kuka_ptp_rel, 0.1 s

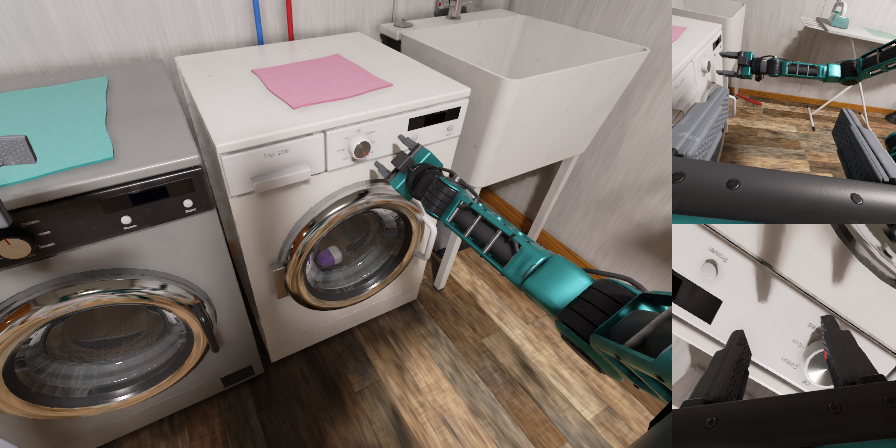R joints 23 34 -15 67 -21 -9 15, 664 -443 767, 98 -15 -15, 1 73 -68, 64. L joints 41 25 -10 88 112 -90 125, 481 116 992, -7 -99 -13, -100 7 1, 94. Torso joints 94. Camera 115 -37 1174, 66 -33 -67, -44 -90 0

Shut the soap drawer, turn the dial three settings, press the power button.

R: PTP_REL {A1 3.94, A2 2.61, A3 -5.72, A4 -3.37, A5 2.77, A6 -2.48, A7 2.20}
